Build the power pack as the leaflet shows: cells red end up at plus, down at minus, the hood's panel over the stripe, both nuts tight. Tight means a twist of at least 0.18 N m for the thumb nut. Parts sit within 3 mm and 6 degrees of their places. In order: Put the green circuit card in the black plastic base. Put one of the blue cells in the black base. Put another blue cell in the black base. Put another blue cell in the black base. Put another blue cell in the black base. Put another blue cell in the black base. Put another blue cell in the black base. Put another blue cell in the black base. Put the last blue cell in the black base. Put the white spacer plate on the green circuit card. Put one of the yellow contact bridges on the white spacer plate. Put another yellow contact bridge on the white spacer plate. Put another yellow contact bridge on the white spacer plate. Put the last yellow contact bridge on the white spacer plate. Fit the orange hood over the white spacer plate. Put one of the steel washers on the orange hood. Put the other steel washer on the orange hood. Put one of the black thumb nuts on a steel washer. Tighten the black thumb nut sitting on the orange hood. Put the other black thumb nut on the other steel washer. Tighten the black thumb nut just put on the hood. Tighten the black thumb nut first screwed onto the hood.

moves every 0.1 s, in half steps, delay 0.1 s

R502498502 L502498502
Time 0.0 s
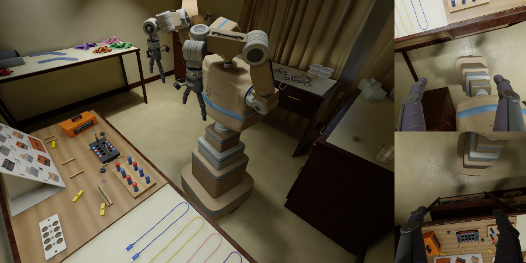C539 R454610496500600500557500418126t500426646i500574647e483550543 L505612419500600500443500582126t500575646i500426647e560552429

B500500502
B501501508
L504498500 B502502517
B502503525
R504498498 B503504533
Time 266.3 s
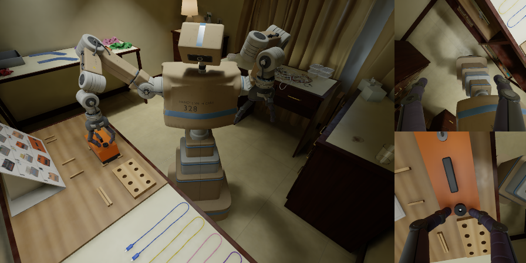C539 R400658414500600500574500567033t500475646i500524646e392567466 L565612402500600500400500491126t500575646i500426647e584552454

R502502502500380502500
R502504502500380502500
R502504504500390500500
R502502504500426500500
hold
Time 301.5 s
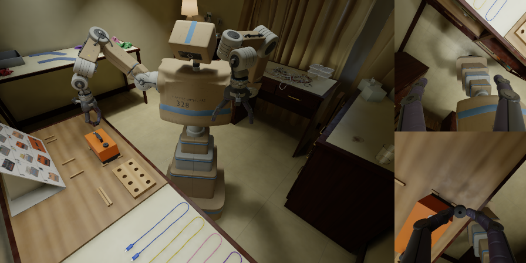C539 R373658454500600500501500600019t500482646i500517646e383568506 L543612401500600500400500509126t500575646i500426647e571552449

R505478484500424500500
R505480484500424500500e501494480
R505480482500424500500e497502484
R507480482500424500500e499498482
R505482482500424500500
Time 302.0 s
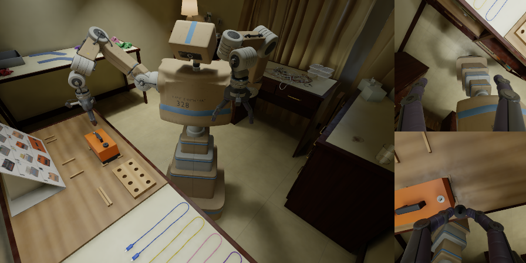C539 R374654450500600500441500581019t500482646i500517646e383568502 L543612401500600500400500509126t500575646i500426647e571552449

R505480480500424500500e501496480
R507482480500424500500e497500482
R505482480498424500500
R505482480498424500500
R507484480500424500500
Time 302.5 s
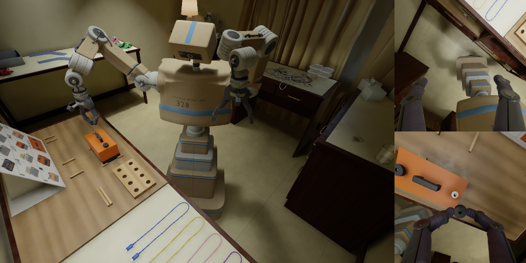C539 R375650444500600500403500524019t500482646i500517646e385565498 L543612401500600500400500509126t500575646i500426647e571552449

R508486478500426500500e508492475
R505490480500434500500e498502476
R505496482498448500500e495504480
R505502490498470500500e499502486
R502504498e499504490
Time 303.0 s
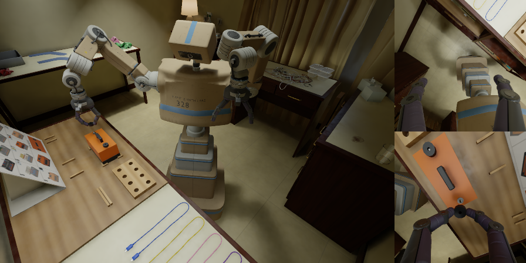C539 R376649439500600500404500473019t500482646i500517646e386564493 L543612401500600500400500509126t500575646i500426647e571552449

R502502502e496504494
R502500502e496502494
Re498502494
hold
hold
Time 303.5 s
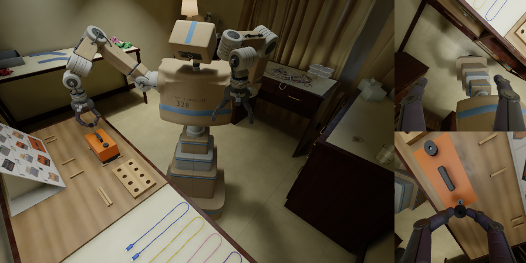C539 R376650439500600500404500473019t500482646i500517646e385565493 L543612401500600500400500509126t500575646i500426647e571552449

hold
hold
hold
R502496504
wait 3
R504524502502512500500
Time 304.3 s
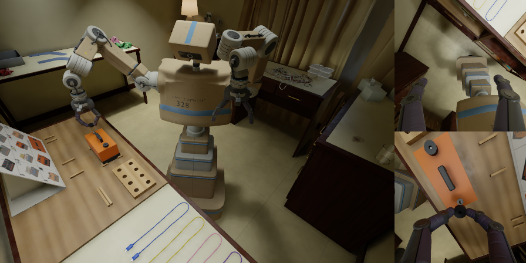C539 R376650439500600500404500474019t500482646i500517646e385565493 L543612401500600500400500509126t500575646i500426647e571552449

R504546502500522500500
R502540502500516502500
R502518502
R504504502
R504502502t500512495i500485495
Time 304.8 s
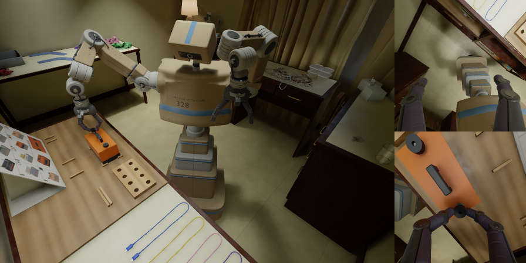C539 R376658439500600500402500483019t500482646i500517646e382569492 L543612401500600500400500509126t500575646i500426647e571552449

R502502502
R500504502
R500506502
R502506502
R502502502
